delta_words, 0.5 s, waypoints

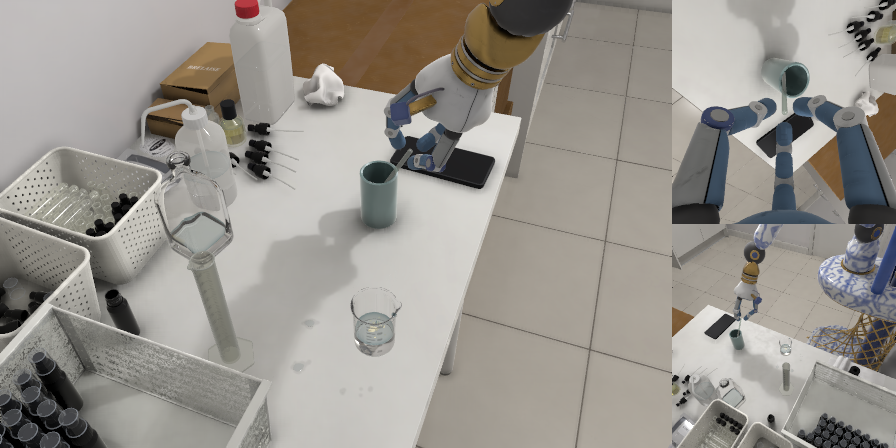R 75 481 610, -36 89 27, -8 -32 94, 21, tips 0 -18 147, 16 10 146, -16 10 146. Camera 628, -3 71 71, 100 5 0

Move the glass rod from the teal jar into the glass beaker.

R left 9 down 21 away 6 tipaway 0 close 3t500500500i498499500m502499500
